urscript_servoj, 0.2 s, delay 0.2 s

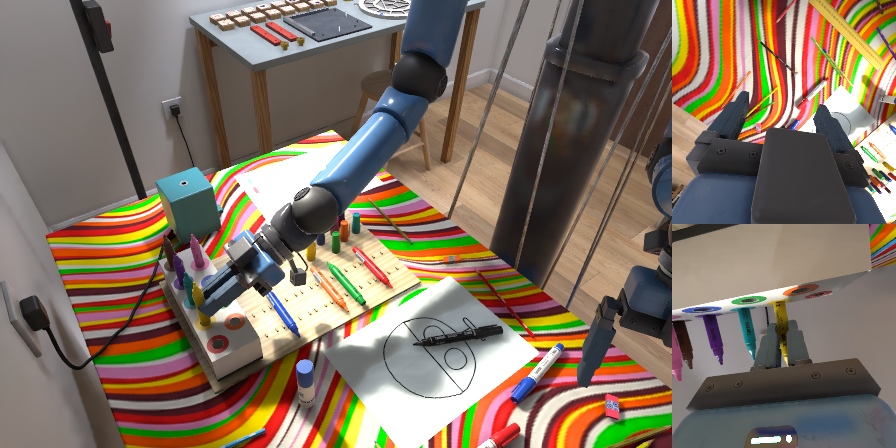R joints -2 9 68 -54 -21 61, 665 -258 107, 87 -26 -42, 29 96 0, 14. L joints 7 6 119 -3 -105 7, 507 281 249, 34 9 -94, 26 -97 0, 94. Torso joints 751. Base. Camera 905 205 711, -57 -47 -67, -64 77 0
servoj([-0.0398, 0.1545, 1.1786, -0.9471, -0.3704, 1.0603]) # right
rq_move(216) # right
servoj([0.1289, 0.0999, 2.0766, -0.0470, -1.8241, 0.1153]) # left
rq_move(0) # left
set_torso([0.751])
set_base([0.000, 0.000, 0.0000])

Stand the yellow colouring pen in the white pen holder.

servoj([-0.0398, 0.1825, 1.0696, -1.1409, -0.3293, 1.2664]) # right
rq_move(183) # right
servoj([0.1290, 0.0994, 2.0777, -0.0471, -1.8244, 0.1152]) # left
set_base([0.000, 0.000, 0.0002])
